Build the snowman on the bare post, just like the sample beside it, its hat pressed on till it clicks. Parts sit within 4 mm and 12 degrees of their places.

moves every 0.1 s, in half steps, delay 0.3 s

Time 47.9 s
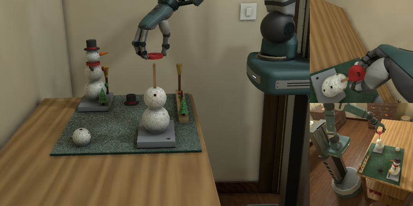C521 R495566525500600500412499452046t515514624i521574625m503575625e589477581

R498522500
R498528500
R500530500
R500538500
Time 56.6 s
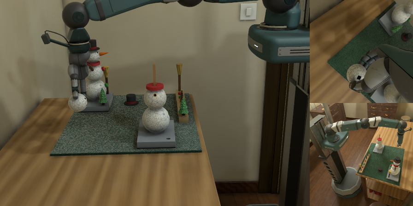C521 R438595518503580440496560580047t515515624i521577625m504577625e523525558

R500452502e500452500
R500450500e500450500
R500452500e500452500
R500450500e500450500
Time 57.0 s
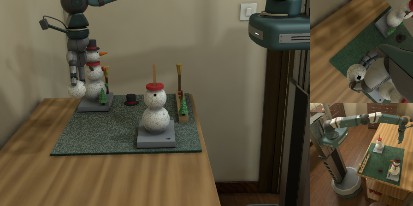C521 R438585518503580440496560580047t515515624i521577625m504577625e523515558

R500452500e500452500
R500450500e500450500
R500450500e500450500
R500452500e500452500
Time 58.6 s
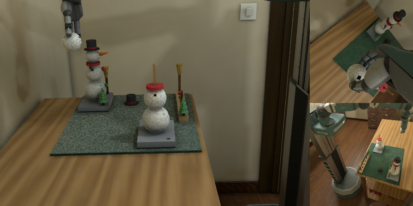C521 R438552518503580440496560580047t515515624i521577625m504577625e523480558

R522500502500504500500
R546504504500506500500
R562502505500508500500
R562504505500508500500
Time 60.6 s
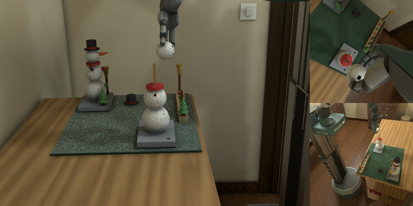C521 R502561523487580441517560578047t515515624i521577625m504577625e551429557

R446508527500510498500
R455518524500508498500
R480526510
R498530502500502500500
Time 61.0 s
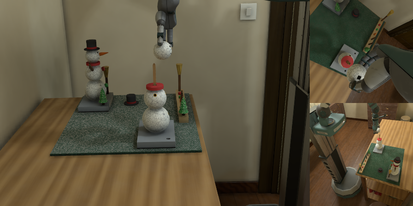C521 R499561525486580442519560578047t515515624i521577625m504577625e550429557

R502534500
R500552500
R500570502
R500568500
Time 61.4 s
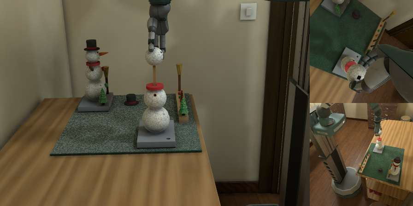C521 R495567527485580442521560577047t515515624i521576625m504576625e545434558

R500552500
R500528500
hold
hold
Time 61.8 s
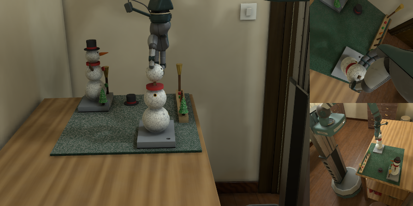C521 R495579527485580442521560577047t515515624i521577625m504577625e539442555

hold
Rt501503500i500498500m500499500
Rt499500500i500501500m500501500
Rt500498500i500502500m500502500
Rt500496500i500504500m500504500
Rt500491500i500509500m500510500
hold
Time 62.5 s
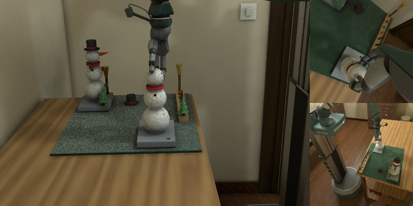C521 R495582527485580442521560577048t515515624i521577625m504577626e538445554

Rt500496500m500506500
hold
hold
hold
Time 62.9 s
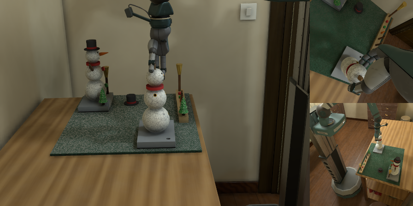C521 R495582527485580442521560577063t515507624i521585625m504586626e538445554

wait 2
R507466520500502500500t500506500i500494500m500495500
R508438546500502502500
R491448584496484511500t500506500i500494500m500495500
R471484613494464519500t500501500i500499500m500499500
R458512616498448524500t500509499i500494500m500497499
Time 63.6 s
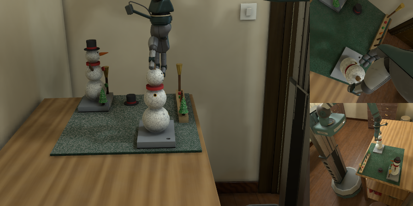C521 R495578530484580442522560577060t515509624i521584625m504585626e539443555

R456522606503442527500t500502500i500499500m500497500
R461526592509438528500t500509499i500494499m500496499
R465526581513440527500t500498500i500502500m500499500
R468532573518440526500
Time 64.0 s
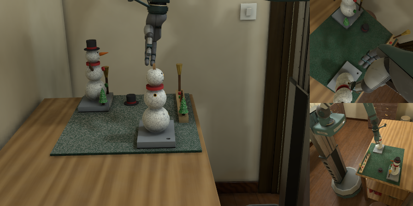C521 R490575550490577437493563578049t515516624i521578625m504581625e538436569

R467538569520440524500
R469550568524440525500
R471558568526442523500
R475566571531444522500
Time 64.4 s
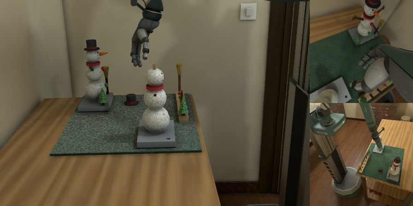C521 R483581566502582443450550570048t515516624i521579625m504579625e532441580

R476570577532446522500
R476574583537448521500
R478578587539450521500
R479580590543450520500
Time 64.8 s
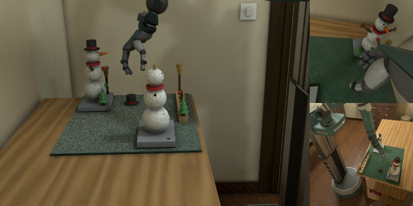C521 R477593581508592462418528550050t515515624i521579625m504579625e526452588

R480574584542456516500
R488548555529472509500
hold
hold
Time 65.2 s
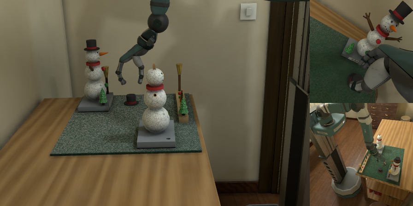C521 R472609599503600491403505522050t515515624i521579625m504579625e520468597

hold
R500534500
R500566500500500500500
R502572500
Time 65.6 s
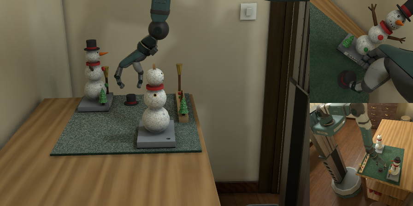C521 R471613604500600500401500514050t515515624i521579625m504579625e519475601

R500554500
R500530500
hold
R500500500
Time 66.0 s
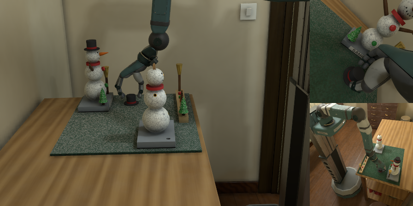C521 R471625604501600500401501514050t515515624i521579625m504579625e518484601

hold
Rt500505500i500495500m500495500
hold
Ri500495500m500495500
Rt500503500i500495500m500495500
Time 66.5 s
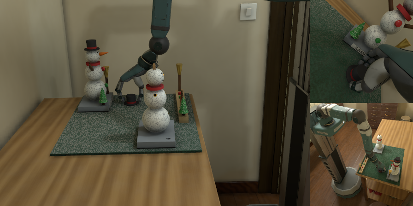C521 R471627604500600500401500514049t515515624i521579625m504579625e518488601

Rt500503500i500495500m500495500
Ri500496500m500495500
Rt500503500i500496500m500495500
Rt500503500i500495500m500495500
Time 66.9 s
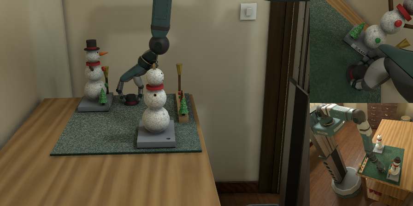C521 R471627604500600500401500514038t515520624i521572625m504572625e518488601

Rt500499500m500495500
Rt500502500i500499500m500499500
Rt501510498i500496499m500499499
Rt501518496i500492497m500497498
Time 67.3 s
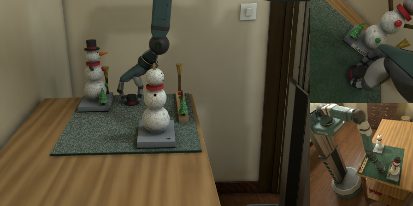C521 R471627604500600500401500514031t515522624i521568625m504567625e518488601

Rt501519496i499490497m500495498
Rt501518496i499489497m501493498
hold
hold
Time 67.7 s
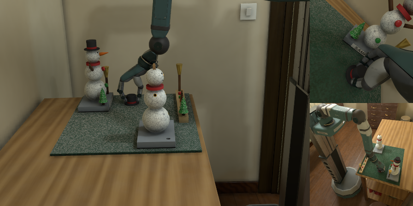C521 R471627604500600500401500514029t516524624i522567625m504567625e518488601

R503452484500496500500
R509406465500492500500
R512382445500488500500
R517388432500484498500
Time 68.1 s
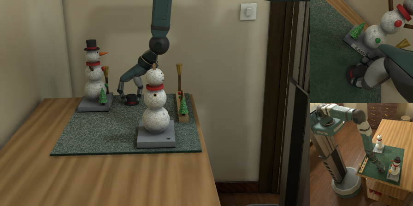C521 R471627604500600500401500514028t516524624i521567625m504567625e518488601

R516392424500482498500
R517396420500482498500
R520400412498482498500
R521404406498480498500
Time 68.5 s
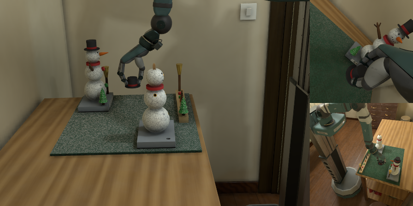C521 R474604593500600501400500505028t516524624i521567625m504567625e520468595

R523410400498478500500
R526418395500476500500
R531428390498476500500
R534438384498474500500
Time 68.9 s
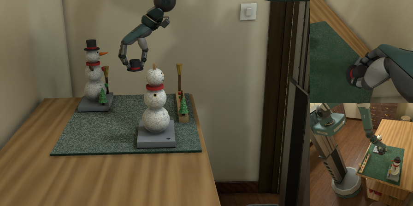C521 R478584575501600501400501492028t516524624i521567625m504567625e528448584

R538448381498472500500
R541456379500472500500
R543462380498472500500
R542468384498474500500
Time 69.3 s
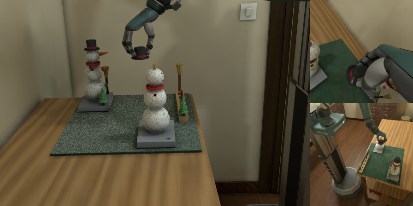C521 R484570554500600500403501474028t516524624i521567625m504567625e538435573

R534488407498478500500
R524506435500484500500
R512510466
hold
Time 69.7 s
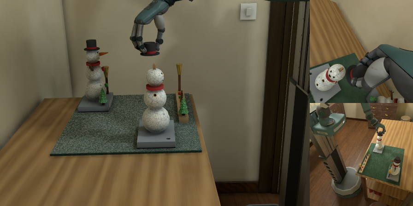C521 R493563531500600500410500456028t516524624i521567625m504567625e547429563

hold
hold
R500514498
R498528498500498502500
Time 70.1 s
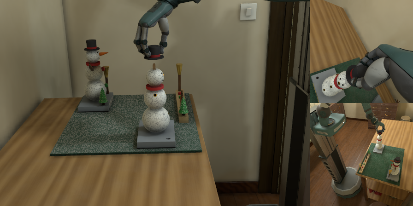C521 R495564525500600500412500452028t516524624i521567625m504567625e548430559

R498532500
R500528500
R500524500
R500524500
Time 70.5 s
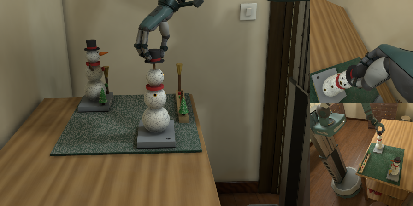C521 R495568525500600500413500451028t516524624i521567625m504567625e547432558

R500522500
R500518500
R500520500
R500524500
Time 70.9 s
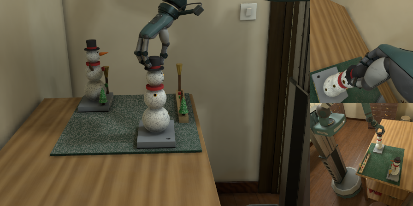C521 R495573525499600500413499451028t516524624i521567625m504567625e543436556

R500522500
hold
hold
R502514500
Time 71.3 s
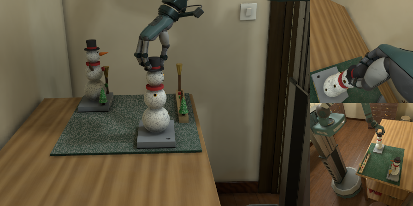C521 R495574525499600500413499451028t515524624i521567625m504567625e542438556

R502508500
R502500500
R502494500
hold
R500496500
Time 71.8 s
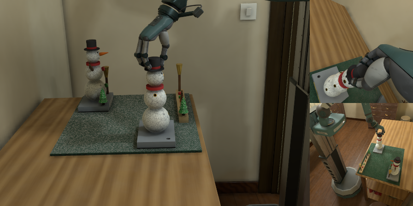C521 R495574525500600500413500451028t515524624i521566625m504567625e543438556

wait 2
Rt501509499i500494499m500496499
Rt500501500i500501500m500500501
Rt500498500i500502500m500502500
Rt500496500i500504500m500504500
Rt500490500i500511500m500512499
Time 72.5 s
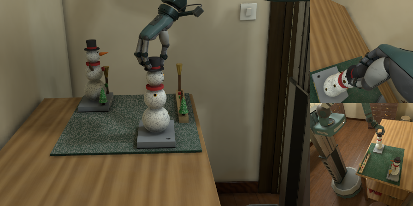C521 R495573525500600500413500451029t515523624i521567625m504567626e543437556

Rt500490500i500511500m500512499
Rt500494500
Rm500503500
hold
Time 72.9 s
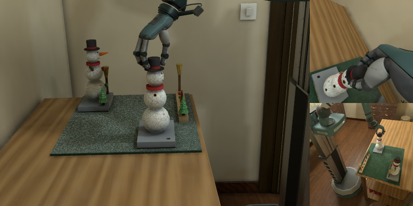C521 R495573525499600500413499451044t515517625i521575626m504576626e543437556

hold
Rm500499500
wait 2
R500478502
R500456502
R502444500
R502448500
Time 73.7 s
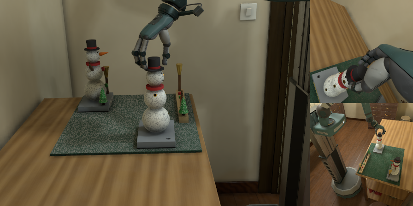C521 R495573525500600500413500451053t515513624i521580625m504580625e543437556

R500466500
hold
hold
hold
